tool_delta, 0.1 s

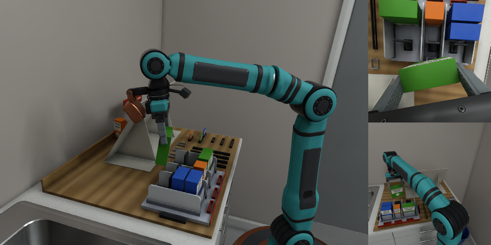R -39 348 788, 18 98 -2, -1 -2 -100, 85. Base. Camera 554, 2 36 93, 100 -6 0

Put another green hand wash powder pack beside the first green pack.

R556471497494500520498 B500500500
